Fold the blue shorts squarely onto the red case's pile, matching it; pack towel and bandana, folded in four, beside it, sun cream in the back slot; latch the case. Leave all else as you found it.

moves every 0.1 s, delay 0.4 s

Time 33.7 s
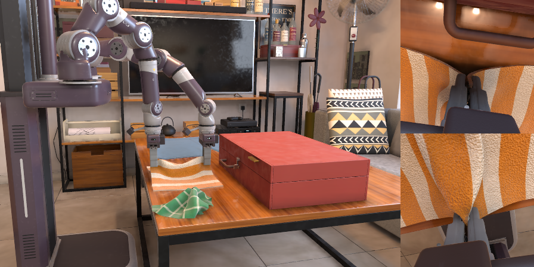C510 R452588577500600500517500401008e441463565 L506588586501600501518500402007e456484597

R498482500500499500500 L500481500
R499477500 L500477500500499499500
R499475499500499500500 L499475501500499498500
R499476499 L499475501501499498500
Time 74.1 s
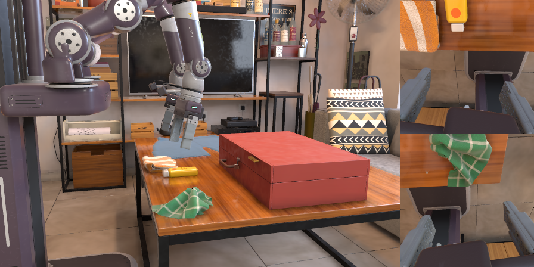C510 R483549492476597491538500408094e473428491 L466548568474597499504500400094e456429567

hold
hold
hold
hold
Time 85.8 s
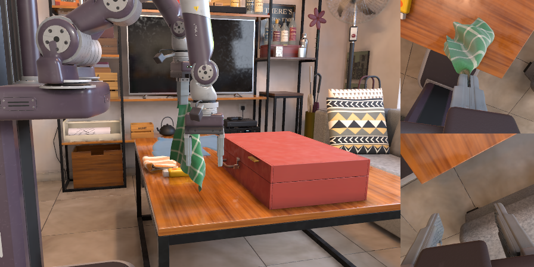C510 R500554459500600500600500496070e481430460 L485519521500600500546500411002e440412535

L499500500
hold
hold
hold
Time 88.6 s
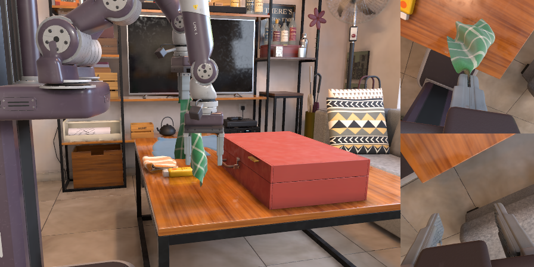C510 R500553459500600500600500496070e481429460 L485517522500600500547500412002e438411537

hold
hold
hold
hold
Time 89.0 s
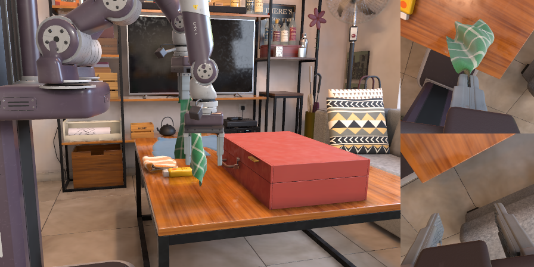C510 R500553459500600500600500496070e481429460 L485517522500600500547500412002e438411537

R496500510500506500500 L500499504500495500500
R493500519500513500497 L502499507500490500500
R492500522500516500500 L502499509500488499500
R492500522501516500500 L502498509500489499500
R492501522501516500500 L502498509500489500500
R492501522500516500500 L502498508500489500500
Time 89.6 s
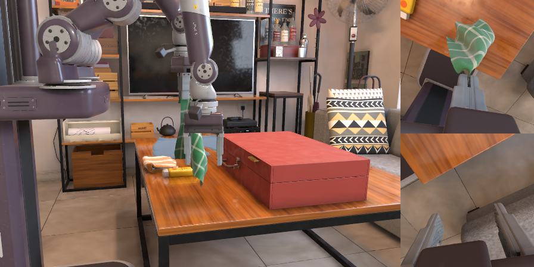C510 R500553461500600500600500492070e481429461 L486517523500600500550500413002e438411537

R493500523500516500500 L502499508500489500500
R493500523501516500497 L502498509500488500500
R492501522501516500500 L502498508500488500500
R492501522500516500500 L502498508501489499500
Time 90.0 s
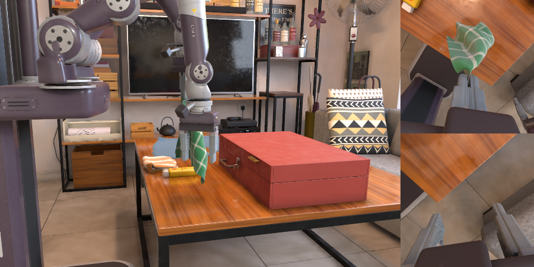C510 R497554470500600500595500468067e480429468 L487516526500600500564500423002e439411539

R492500522500516500500 L502499508501489499500
R492500522501516500500 L502499508500489500500
R493501522501516500500 L502498508500489500500
R493501522500516500496 L503498508500489500500
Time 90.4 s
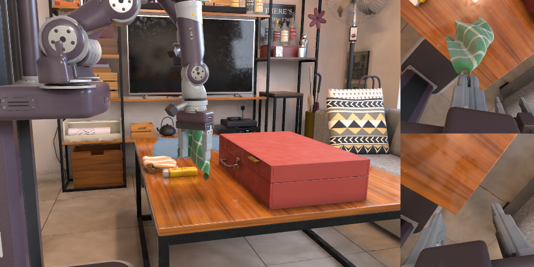C510 R494555480500600500584500446064e479430476 L488516530500600500577500436002e439411541

R492500521500516500500 L503499508500489499500
R492500521501515500500 L502499508500489499500
R495500519504508497500 L501498506500491500500
R500500514504501493500 L501498504500493500500
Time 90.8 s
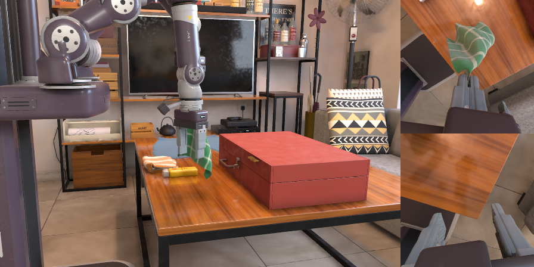C510 R491555490500600500568500427064e476430484 L490516534500600500586500450002e440411542

R501499511505498492500 L502499503501494500500
R499499516507497492497 L502499503501493500500
R498499522510496490500 L502499504500491500500
R497500523511496489500 L502498505500490499500
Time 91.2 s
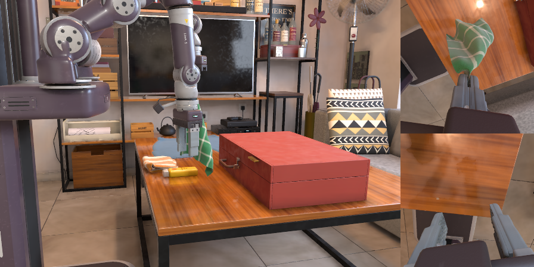C510 R488556499502600502552500415060e474431491 L491515537500600500593500464002e440411544

R498500522511496488500 L503498506500490499500
R498499522511496488500 L503498506500491500500
R498499522510496487497e494512512 L503499505500490500500e502501501
R498499522510496487500e494514514 L503499505500490500500
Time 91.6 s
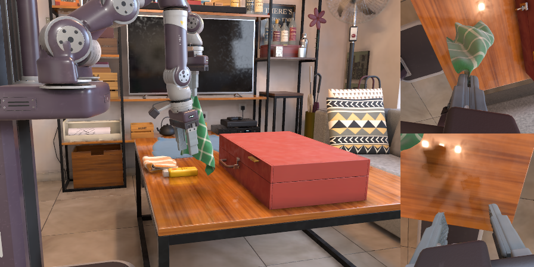C510 R489556506515598512556501417057e472431494 L492515538500600501597500475002e441412545

R497498522510495488500 L503499505500490500500
R498498522511495488500 L503498505500490500500
R498499522511496488500 L503498505500490499500
R498498522510496487500 L503498505500490499500
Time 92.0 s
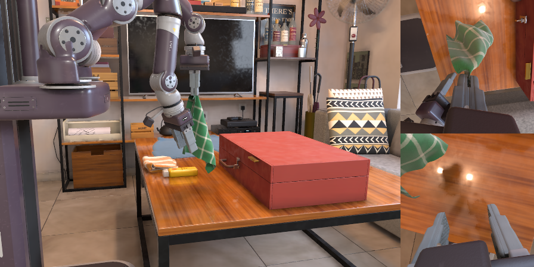C510 R489556516532591527561503421054e470435500 L494515541500600500599500490002e442412546

R497498522510496487496 L502499506500490500500
R497498522511496488500 L502499506501490500500
R497497522511496488500 L503498505501490500500
R497498515508497490500 L502498503500493500500
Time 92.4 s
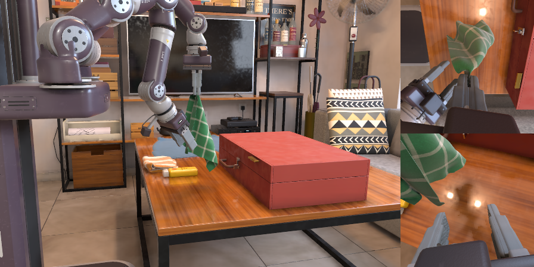C510 R488556526545578543566503425054e468442507 L496514543501600500600499505002e443412547

R498499506
R499499501501499499500
hold
hold
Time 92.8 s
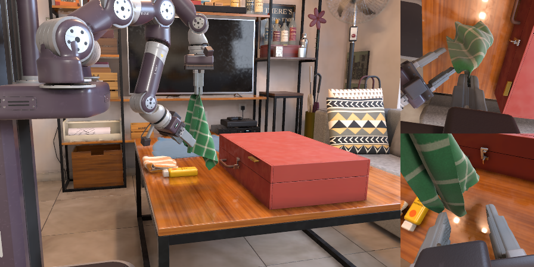C510 R488555536555561556571501429050e464453515 L497514546500600501598499520002e444413548

hold
hold
hold
hold
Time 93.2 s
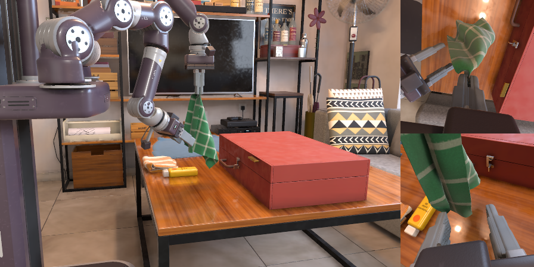C510 R487555537557558559572500430050e464455516 L498514546501600500597499523002e444413548

hold
hold
hold
hold
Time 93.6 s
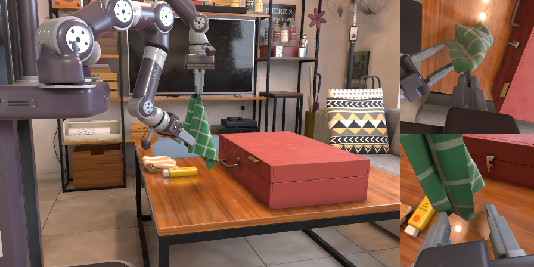C510 R487555537557557559572500430050e464455516 L498514546501600500597499523002e444413548

hold
hold
hold
hold
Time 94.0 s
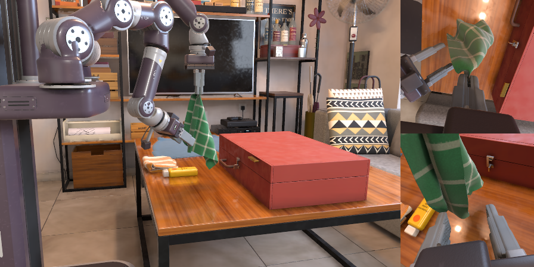C510 R487555537557557559572500430050e464455516 L498514546501600500597499523002e444413548

hold
hold
hold
hold
